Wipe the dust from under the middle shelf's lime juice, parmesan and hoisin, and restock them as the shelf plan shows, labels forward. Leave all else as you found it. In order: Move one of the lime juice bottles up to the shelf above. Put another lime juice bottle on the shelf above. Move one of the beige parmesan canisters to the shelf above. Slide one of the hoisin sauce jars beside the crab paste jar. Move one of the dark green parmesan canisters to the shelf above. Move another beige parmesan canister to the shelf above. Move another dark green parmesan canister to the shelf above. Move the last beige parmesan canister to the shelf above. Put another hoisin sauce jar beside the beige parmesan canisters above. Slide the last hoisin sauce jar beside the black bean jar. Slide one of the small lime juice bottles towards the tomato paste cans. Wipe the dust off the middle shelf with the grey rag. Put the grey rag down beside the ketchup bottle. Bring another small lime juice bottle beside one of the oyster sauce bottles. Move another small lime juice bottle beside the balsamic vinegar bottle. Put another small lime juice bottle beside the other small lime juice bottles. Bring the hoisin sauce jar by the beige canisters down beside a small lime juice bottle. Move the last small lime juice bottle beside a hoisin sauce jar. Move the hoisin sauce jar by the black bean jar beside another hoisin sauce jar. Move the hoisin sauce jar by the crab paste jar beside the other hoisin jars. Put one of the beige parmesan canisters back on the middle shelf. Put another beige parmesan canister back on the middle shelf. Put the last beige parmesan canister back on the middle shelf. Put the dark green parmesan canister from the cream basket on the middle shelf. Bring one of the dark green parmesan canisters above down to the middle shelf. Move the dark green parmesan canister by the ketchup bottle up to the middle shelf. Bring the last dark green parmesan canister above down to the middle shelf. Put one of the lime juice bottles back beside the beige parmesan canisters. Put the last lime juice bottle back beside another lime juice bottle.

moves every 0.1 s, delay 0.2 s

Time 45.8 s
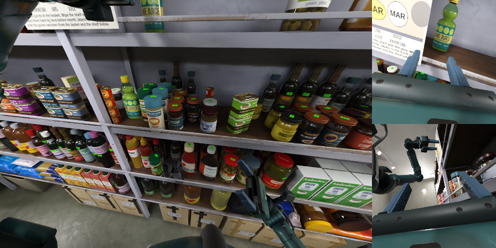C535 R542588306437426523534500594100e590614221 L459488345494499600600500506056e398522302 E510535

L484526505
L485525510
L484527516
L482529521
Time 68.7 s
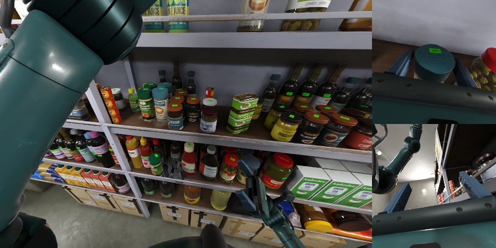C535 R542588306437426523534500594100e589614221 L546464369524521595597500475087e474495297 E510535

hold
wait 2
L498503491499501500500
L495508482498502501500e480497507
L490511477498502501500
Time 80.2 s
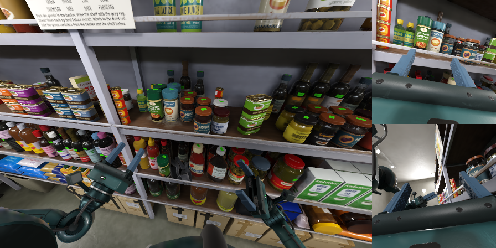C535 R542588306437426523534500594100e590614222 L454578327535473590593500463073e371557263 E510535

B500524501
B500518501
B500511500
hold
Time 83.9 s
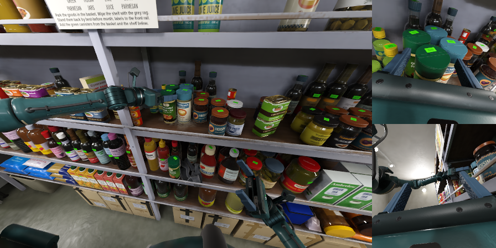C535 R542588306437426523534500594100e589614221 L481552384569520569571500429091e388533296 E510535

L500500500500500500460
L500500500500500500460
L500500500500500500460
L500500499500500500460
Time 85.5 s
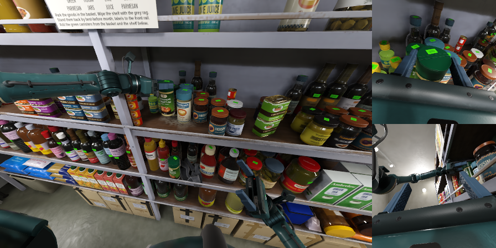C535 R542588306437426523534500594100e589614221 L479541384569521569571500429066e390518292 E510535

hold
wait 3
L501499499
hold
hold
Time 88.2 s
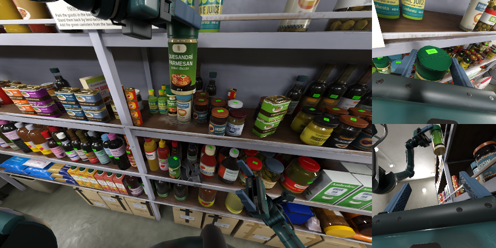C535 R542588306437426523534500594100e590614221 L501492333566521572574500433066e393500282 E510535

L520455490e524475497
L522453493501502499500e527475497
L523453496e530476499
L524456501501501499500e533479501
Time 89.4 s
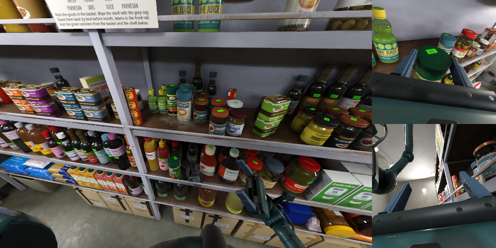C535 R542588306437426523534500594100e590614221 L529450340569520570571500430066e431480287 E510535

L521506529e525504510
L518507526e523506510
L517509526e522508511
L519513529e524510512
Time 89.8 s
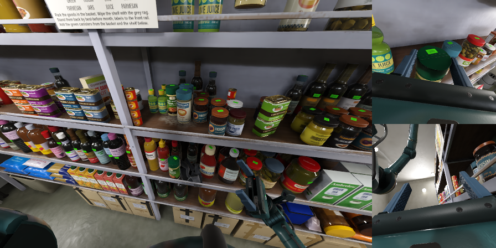C535 R542588306437426523534500594100e590614221 L539452353569520570571500430066e443482292 E510535

L521515531e527512512
L518515528e525512511
L514512522500501499500e519510508
L507510512e508505505
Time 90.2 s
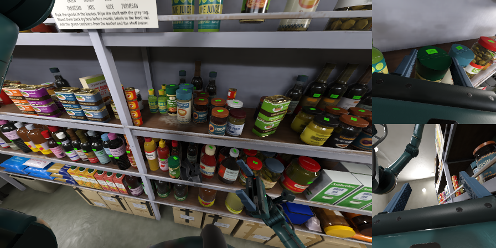C535 R542588306437426523534500594100e589614221 L548459366569520570571500430066e454488297 E510535

L502509504e499503504
Le498501502
L500502499500500501524
hold
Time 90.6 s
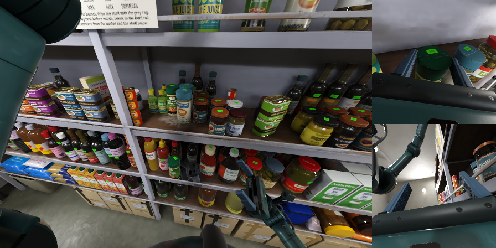C535 R542588306437426523534500594100e590614221 L550462370570519569571499429066e456489299 E510535

L500502500
hold
hold
hold
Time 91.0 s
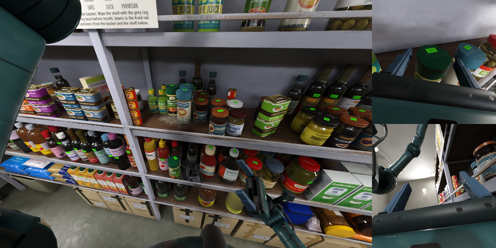C535 R542588306437426523534500594100e590614221 L550463370569520569571500429090e456489299 E510535

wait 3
L495503493500498500500
L490507484500496500500
L483510475500494500500
L479514470499493500500
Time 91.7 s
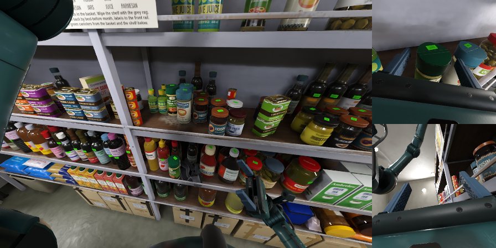C535 R542588306437426523534500594100e589614221 L548464366567520571573500431090e451487297 E510535

L475517466499492500500
L473519463499491501500
L471522462499491501500e470486475
L470523464499490501500e473489476
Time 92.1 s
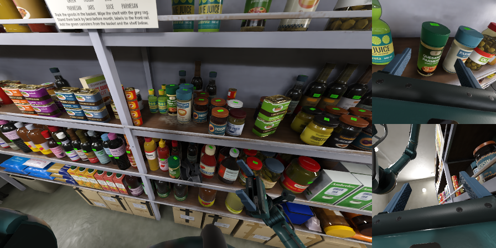C535 R542588306437426523534500594100e590614221 L537471351558520579581500441090e436481289 E510535

L470526468499490501500e477498488
L471528473499490501503e480503495
L475527482499492500500e485506502
L480524490499493500500e489507505
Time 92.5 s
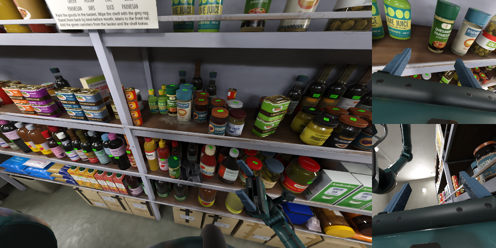C535 R542588306437426523534500594100e590614221 L524482337546520587588500453093e424479282 E510535

L483525497499494501500
L484527502500494501500
L485527507500495501500
L486527511499496500500
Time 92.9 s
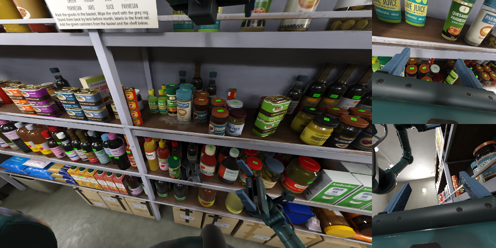C535 R542588306437426523534500594100e590614221 L515493334537520591592500462093e420482284 E510535

L486531518499495500500
L485535524500495500500
L486536528500496500500
L487535530499496500500e498514516
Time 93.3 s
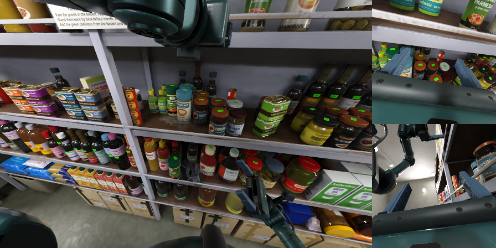C535 R542588306437426523534500594100e589614221 L508509344530520593595500469093e418486289 E510535

L488536532500496500500e501514516
L489536534500496500500
L489536536500496500500
L489536536500496500500
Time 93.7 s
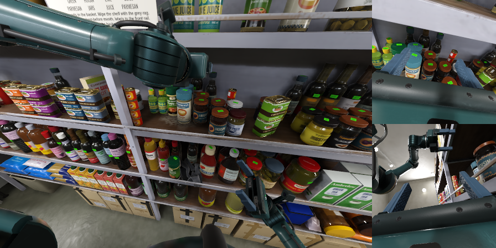C535 R542588306437426523534500594100e589614221 L504523356526521594597500474093e417494297 E510535

L490536535500497500500
L491534534500497500500
L493528528500497500500
L496521521500498500500
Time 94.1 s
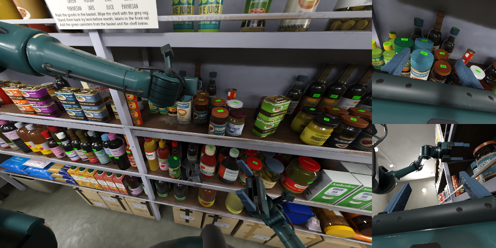C535 R542588306437426523534500594100e590614221 L499539372520521596598500479093e418504305 E510535

L498511511
hold
L500500499
hold
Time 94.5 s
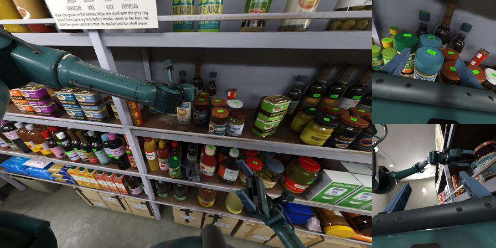C535 R542588306437426523534500594100e589614221 L498545378519521596598500481093e419507308 E510535

L500501501
L500504507
L500509513500499500500
L500513517
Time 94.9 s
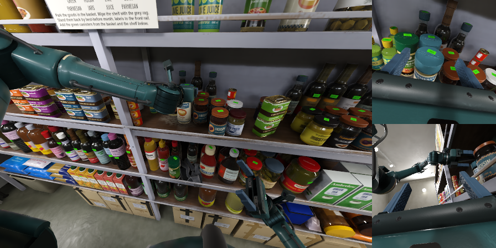C535 R542588306437426523534500594100e589614222 L498546379519521596598500481093e420508308 E510535

L501515518500499500500e508508507
L500514516e508507506
L501511513
L500507507
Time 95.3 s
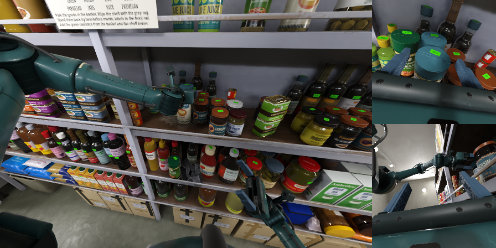C535 R542588306437426523534500594100e589614221 L498552386517521596598500483093e423512311 E510535

hold
L500500500
L500500500500499500460
L500500500500499500460
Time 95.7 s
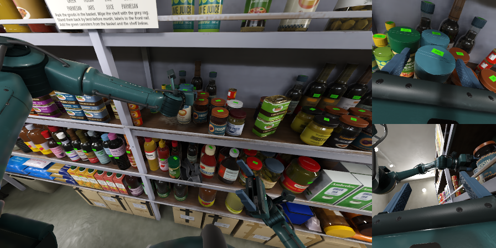C535 R542588306437426523534500594100e590614221 L498553388517521596598500483093e424513312 E510535

L500500500500500500460
L500500500500500500460
L500500500500500500460
L500500500500500500490
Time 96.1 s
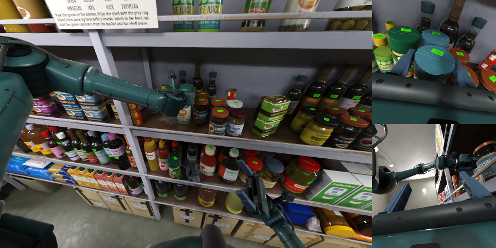C535 R542588306437426523534500594100e590614221 L498553388516521596599500483070e424513312 E510535

L499499500500500500490
L498495498500500500490
L497489496
L498481496
L500477498
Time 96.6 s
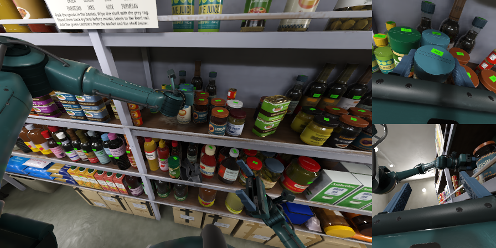C535 R542588306437426523534500594100e589614221 L497552388516521596599500483069e423512311 E510535

L501478500
L501482500
L500490500
hold
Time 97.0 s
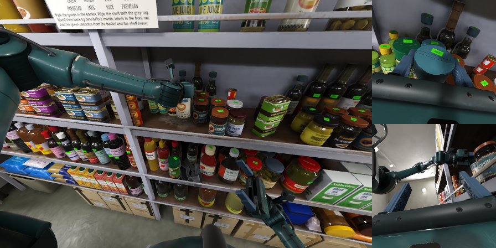C535 R542588306437426523534500594100e589614221 L497544387516521596599500483069e422508309 E510535

hold
hold
hold
L500496491
L500493482
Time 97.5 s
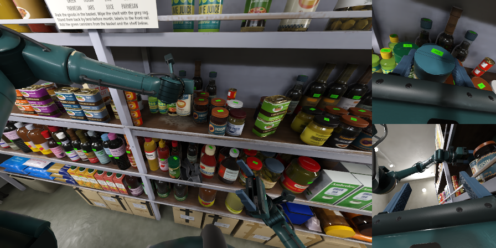C535 R542588306437426523534500594100e590614221 L497542387516521596599500483069e422507309 E510535

L501487473e495487491
L501483466e495484488
L501477461e494482485
L502472458e495479482
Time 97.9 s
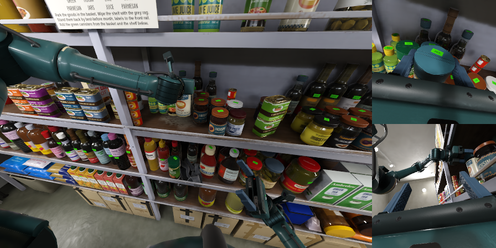C535 R542588306437426523534500594100e590614221 L497539378516521596599500483069e420503305 E510535

L503468458
L503465459
L503463460
L502463462
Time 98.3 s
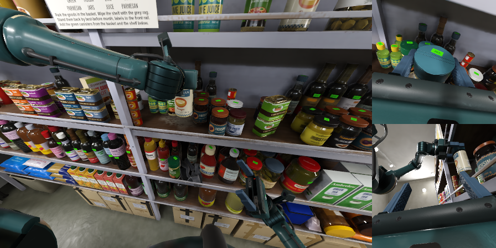C535 R542588306437426523534500594100e589614221 L498526360517521596599500483069e417493297 E510535

L503464467
L503465472e499484479
L504464477500501500500e500485480
L504464479e500487483
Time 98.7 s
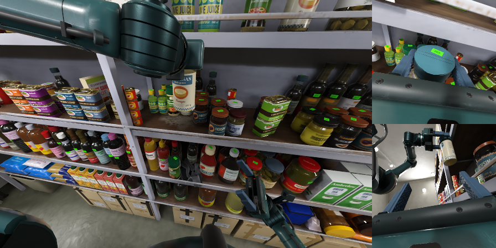C535 R542588306437426523534500594100e590614221 L500510344517521596599500483069e417486287 E510535

L504467483e502492490
L505469487501500500500e503498499
L505464489e505497498
L506457489e508495498
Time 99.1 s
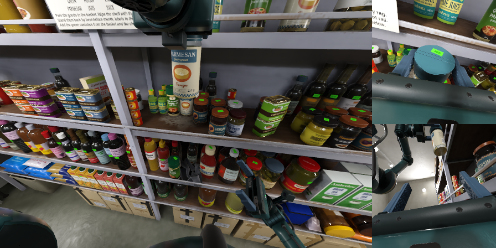C535 R542588306437426523534500594100e590614222 L501495336517521596598500482069e417482283 E510535

L508450491e513495500
L510448495e516492497
L511449501501501500500e519489493
L511451505e521490493
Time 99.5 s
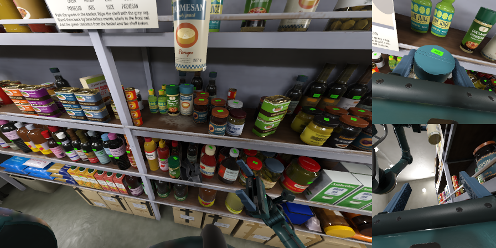C535 R542588306437426523534500594100e590614221 L504476332517522596599500483069e423479282 E510535

L511459509e521493496
L511470514501500499500e521495500
L511479520e519498503
L512485525e519500506
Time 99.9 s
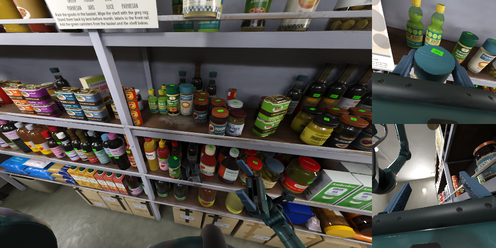C535 R542588306437426523534500594100e589614221 L509456335518521596598500482069e433476280 E510535

L513492532e520503510
L514497536e521506512
L514503536e519507513
L513505534e517508513
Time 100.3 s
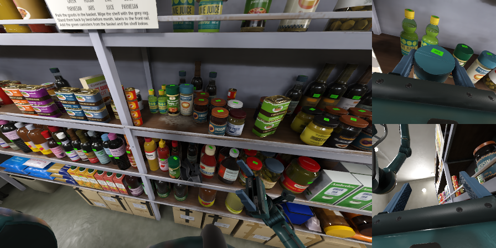C535 R542588306437426523534500594100e589614221 L514451347517521596598500482069e442477284 E510535

L511508532e516509512
L511511532e516510512
L512514535e517512514
L513516535e519513514
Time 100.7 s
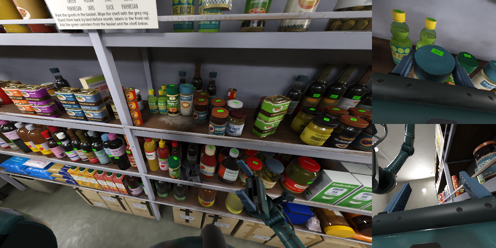C535 R542588306437426523534500594100e589614221 L520454363517521596598500483069e450481290 E510535

L510514529e516511511
L507510520
L503508510
L502508504
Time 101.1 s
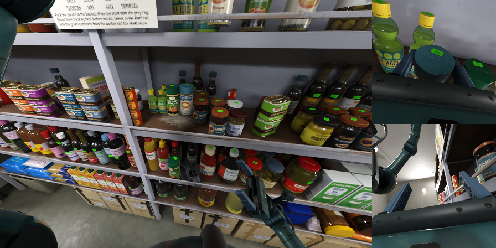C535 R542588306437426523534500594100e589614221 L525461377517521596598500482069e457486295 E510535

L500505501
L500502500500500500518
hold
hold
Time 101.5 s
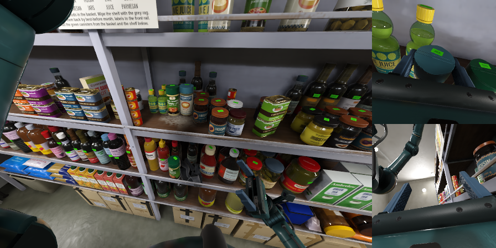C535 R542588306437426523534500594100e589614221 L525464379517521596598500482069e456487296 E510535

hold
hold
hold
L499503491
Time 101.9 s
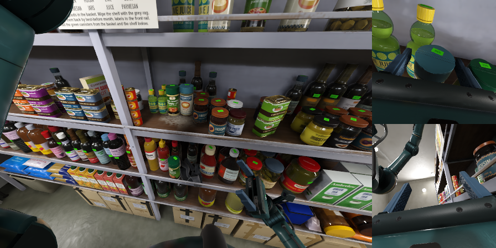C535 R542588306437426523534500594100e589614221 L526464379517521596598500482087e456487296 E510535

L497506483
L495508477
L493510473500501500500
L489514466e470492492
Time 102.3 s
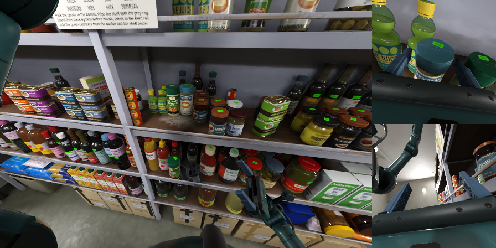C535 R542588306437426523534500594100e590614221 L524466372517520596598500482087e451485295 E510535

L484518461e467492489
L479520459500500500500
L476521461
L474524464500500500500
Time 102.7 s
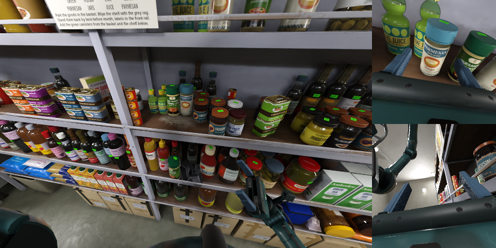C535 R542588306437426523534500594100e590614222 L518473356519519596598500481087e436482291 E510535

L474526468501500500500
L476524476
L480522485500501500500e476506495
L482523492500502500500e477508497
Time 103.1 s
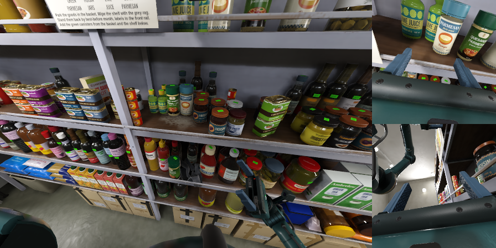C535 R542588306437426523534500594100e590614222 L507484342519517597598500480087e422484289 E510535

L482525497500502500500
L483525502500502500500
L485525507500502500497
L486524511501502500500
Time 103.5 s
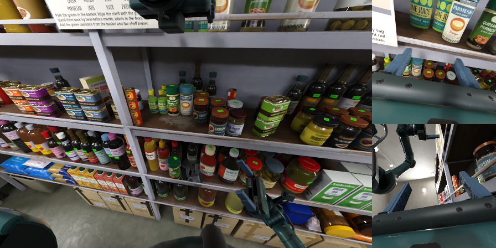C535 R542588306437426523534500594100e590614221 L499495340523517596597500477087e412489289 E510535

L486525515501503500500
L486526519501503499500
L486526522501504499500
L487526524501504500500
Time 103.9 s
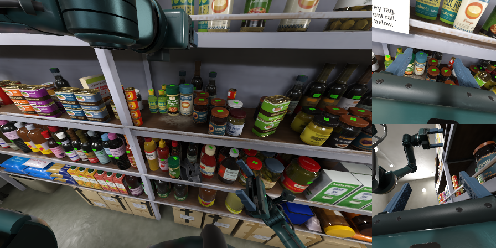C535 R542588306437426523534500594100e590614221 L493506346527515595596499473084e403498291 E510535

L487527527501504500500e483524503
L487529531501504499500e483525502
L486530535501504499500
L486530538501505500500
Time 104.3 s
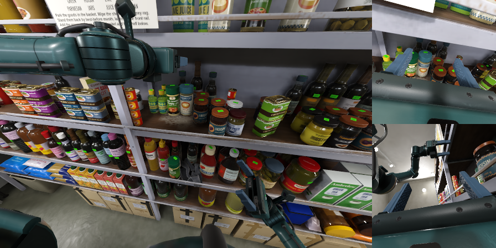C535 R542588306437426523534500594100e589614221 L487518358533513594594499467084e395510293 E510535

L488530539501505500500
L489529538501505499500
L491528537501505499497
L493527537501506499500
